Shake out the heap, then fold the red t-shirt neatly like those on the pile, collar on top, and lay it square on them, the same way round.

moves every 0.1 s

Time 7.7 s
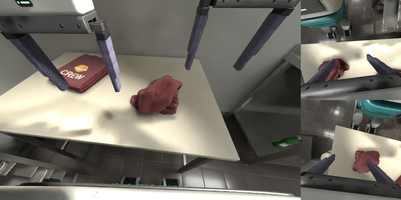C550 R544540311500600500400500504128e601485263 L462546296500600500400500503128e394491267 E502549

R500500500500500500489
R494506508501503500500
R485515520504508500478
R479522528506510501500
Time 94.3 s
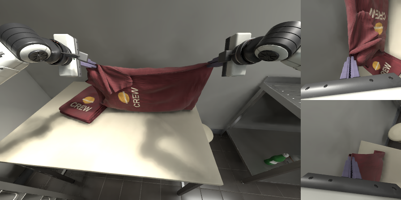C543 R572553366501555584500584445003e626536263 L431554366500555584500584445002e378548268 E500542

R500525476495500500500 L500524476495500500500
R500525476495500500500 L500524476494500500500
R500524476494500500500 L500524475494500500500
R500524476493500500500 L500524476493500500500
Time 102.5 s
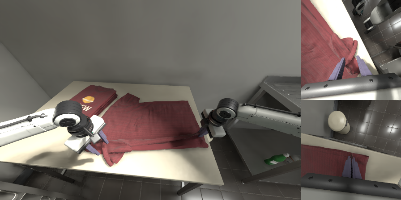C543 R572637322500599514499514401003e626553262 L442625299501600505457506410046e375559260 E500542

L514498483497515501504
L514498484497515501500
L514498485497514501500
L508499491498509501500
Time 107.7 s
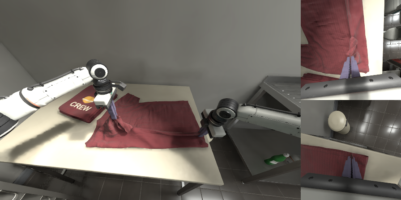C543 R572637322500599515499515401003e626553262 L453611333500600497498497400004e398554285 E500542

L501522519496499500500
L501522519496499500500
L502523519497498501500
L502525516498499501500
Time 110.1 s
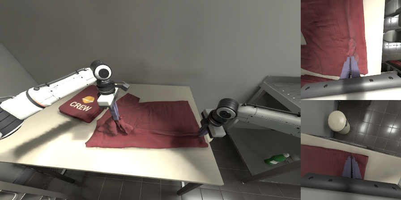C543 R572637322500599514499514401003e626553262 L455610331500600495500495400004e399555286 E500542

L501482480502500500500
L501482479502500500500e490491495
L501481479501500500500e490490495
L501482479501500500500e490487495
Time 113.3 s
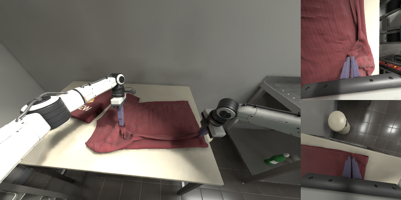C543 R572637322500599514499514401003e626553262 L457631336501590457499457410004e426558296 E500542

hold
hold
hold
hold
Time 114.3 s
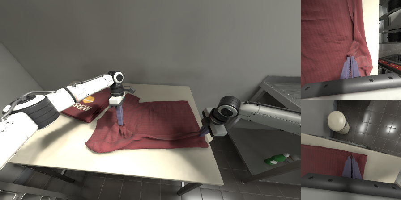C543 R572634321500599513499513401003e626552262 L457625333500593464499464407004e419556295 E500542

R500486496498500499500 L499472484506499500500
R500487496 L500472485506500500500
R499487496498500500500 L499471485506500500500
R500486496498500500500 L499471485507500500500
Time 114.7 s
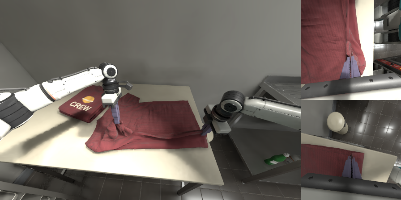C543 R572628319501599511499511401003e627550262 L457613327500596474500474404004e405551290 E500542

R500486495498500500500 L499472485507500500500
R501486495497500500500 L499473485506500499500
R501486495497500500500 L498475485506500500500e485486492
R500486495497500500500 L498475485506500500500e484478491
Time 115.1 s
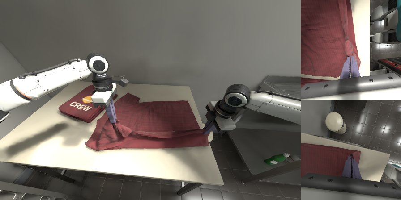C543 R572621317500600507500507400003e627548261 L456600320500599486500486401004e397546286 E500542

R500486494497500500500e500492501 L499475484506499500500e484478491
R500486494497500500500 L498475484506499500500
R500486494497500500500 L498474485506500500500
R500487494497500500500 L498474485506500500500e489481490
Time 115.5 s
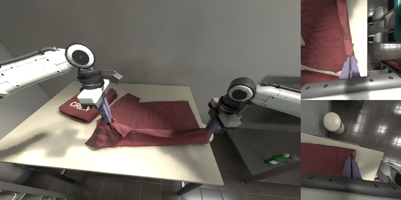C543 R572615314500600503500503400003e627545262 L455589313500600496500496400004e391538282 E500542

R500487494497500500500 L499476486506500500500e490479490
R500492496 L499486491e493488493
R500498499499500500500 L500496497e498496498
L500500500
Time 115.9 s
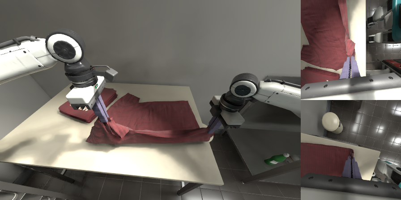C543 R572612313500600500499500400003e627544262 L455584310500600500500500400004e388532279 E500542

hold
hold
hold
hold
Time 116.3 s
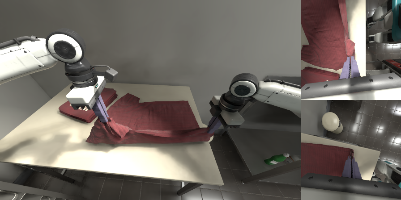C543 R572612313500600500499500400003e627544262 L455584310500600500500500400004e388532279 E500542

hold
hold
hold
hold
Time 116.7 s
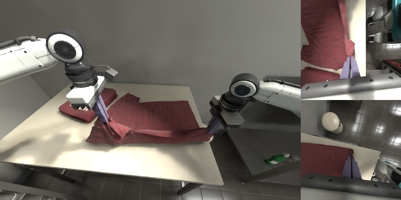C543 R572612313500600500500500400003e627544262 L455584310500600500500500400004e388532279 E500542

hold
hold
hold
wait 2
R500505493 L501507490501503500500
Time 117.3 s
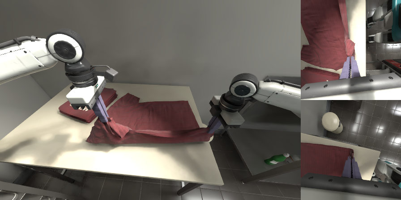C543 R572612313500600500499500400003e627544262 L455584310500600500500500400004e388532279 E500542

R500511485 L502513481501505500500
R500513481 L503516477500506500500
R500513482 L503516477499506500500
R500514483 L503516477499506500500
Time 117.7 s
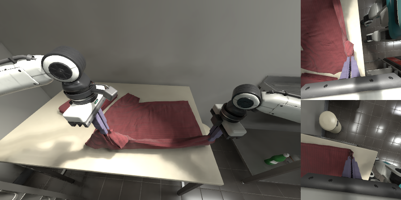C543 R572619305500600501499501400003e629545257 L456591299500600500491500400004e385535277 E500542

R500513483 L502516477500506500500
R500513484 L502517479500506500500
R500513486 L502519481500505500500
R500512487 L502520483500504500500
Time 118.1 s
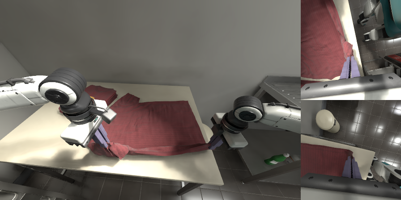C543 R572624298500600500500500400003e631547253 L457599290500600501482501402004e384539275 E500542

R500510489 L502518485499504500500
R500504501 L501506500499501500500
R500496512 L500493517500497500500
R500492519 L500487525500496500500
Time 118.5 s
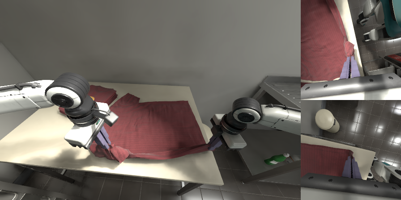C543 R572625300500600500499500400003e631547253 L458600292500600500483500401004e384540276 E500542

R500493519 L500489525500496500500
R499497515499500500500 L500498523499496500500e506497505
R500501511498500500500 L500507522498497500500e506500506
R500503510498500500500 L500512521497497500500
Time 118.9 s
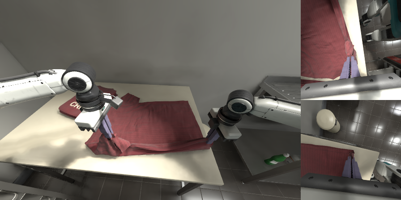C543 R572624306500600498499498400003e629548258 L458601303500600497488497401004e387539278 E500542

R500504509498500500500 L500513520497497500500
R500504509497500500500 L500513519497497500500
R500503510497500500500 L500512519497498500500
R500503510498500500500 L500512520497498500500
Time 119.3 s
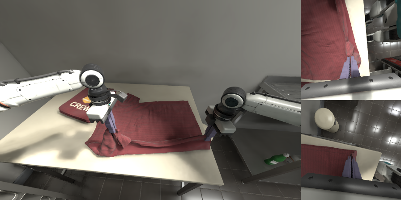C543 R572626310500600494500494400003e626549262 L458606311500600491492491401004e391542282 E500542

R500504509498500500500 L500512520497497500500
R501504509497500500500 L500513520497497501500
R501504510497500500500e493500510 L500513520497497501500
R500505509498500500500e493499510 L500514519498498500500
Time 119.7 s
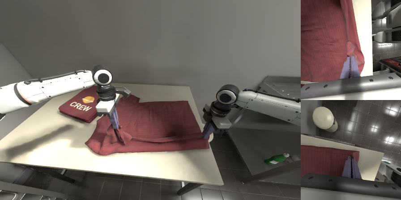C543 R572628315500599490499490401003e623550266 L458612320500599485497485401004e396545286 E500542

R499506507498500500500 L499515517498499500500
R500506507497500500500 L500516516498499500500
R501507507497500500500 L500516517497499500500
R500507507497500500500 L500516516497499500500
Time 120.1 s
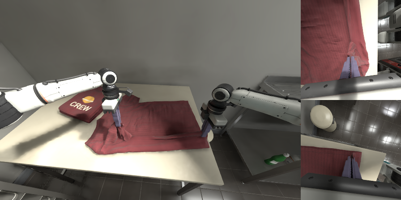C543 R572630318500599485499485401003e620550270 L457619327500598480498480402004e401548289 E500542

R500507507 L500516516498499500500
R500507507498500499500 L500516516498499500500
R500507507497500499500 L500516516497499501500
R500506508497500500500 L500516517497499501500
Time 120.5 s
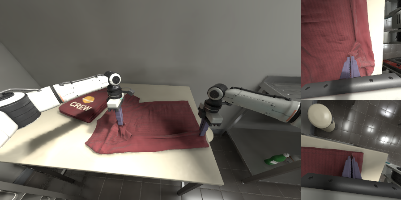C543 R572633321500598482499482402003e617552274 L458625333500597477499477403004e409551292 E500542

R500506507498500500500 L500515515498499500500
R500504504499500500500 L500509509499500500500
L500503503
hold
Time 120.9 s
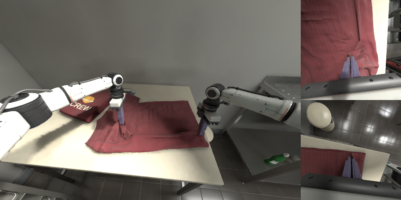C543 R572635322500598480500480402003e615553276 L458629338500597474500474403004e415554294 E500542

hold
hold
R501502501 L500505504
R501504502 L500510506
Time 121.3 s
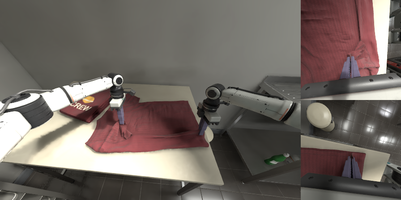C543 R572635323500598480499480402003e615553276 L457631339500597474500474403004e415554294 E500542

R500505503 L501513507
R500504503499500500523 L501512507500500500526
R500502502 L499507504
L500502501
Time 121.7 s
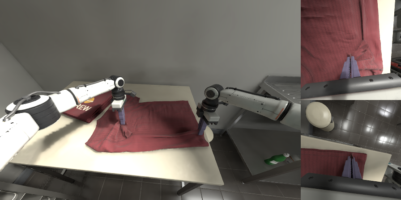C543 R572637324500598479499479402008e613554277 L458635341500597474500474403004e419556295 E500542

Le499496500
L500500500
hold
R500500502 L500500501
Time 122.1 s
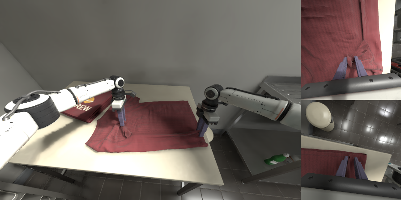C543 R572637324500598479499479402026e613554277 L458635341500597474500474403030e419555295 E500542

R500500509 L498499508
R500500517 L496498517
R500500521 L496498521
R500498521501500500504 L495497519501500500503
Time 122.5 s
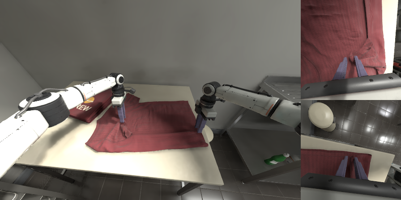C543 R572637331500598479499479402026e609554281 L456634348501597474500474403030e426555297 E500542

R500490516505500500500 L493489510505500500500
R499480511510500500507 L490480500508500501504
R499474508512500500500 L487474495510500500500
R500472508513500500510 L487473494511500500504
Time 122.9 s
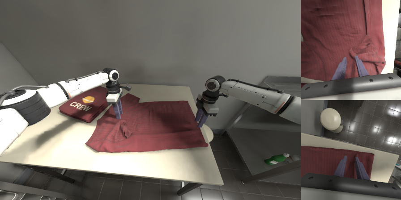C543 R572628336500600493499493400036e612551279 L451625348500599486500486401036e415551295 E500542

R501472509513500500500e516485488 L487472494511500500500e458481484
R501470510512500500500 L488472494511500500500
R500478507509500500500 L491479495508500499500
L496491497
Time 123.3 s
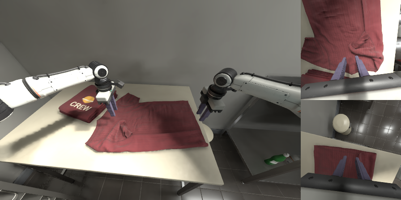C543 R572617339500600509500509400036e618546274 L447615346501600501500501400036e399544288 E500542

R500499501
hold
R500500500
L495503490
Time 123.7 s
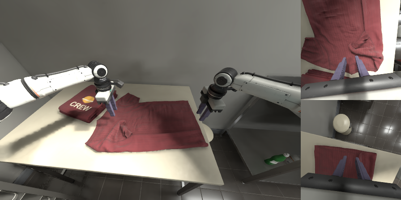C543 R572617339500600509499509400036e618546274 L447615345501600500500500400036e399544287 E500542

L486508476500502501500
L479511467500503500500
L478512464500503500500
L479512464499503500500
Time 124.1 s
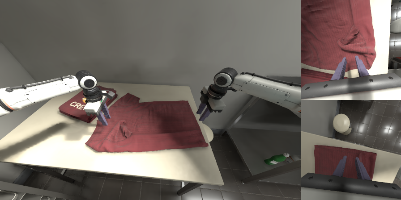C543 R572617339500600509500509400036e618546274 L438620331500600501496501400036e387546278 E500542

L479512465499503500500
L479512465499503500500
L479511464499503500500
L484513471e483498476
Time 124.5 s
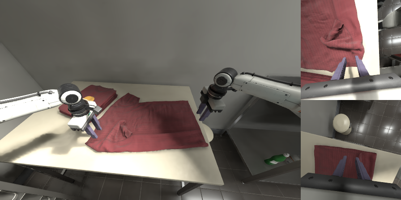C543 R572617339500600509500509400036e618546274 L430624317500600500492500400036e376547265 E500542

L491517484
L496519491
L497520492
L497518494500500500500
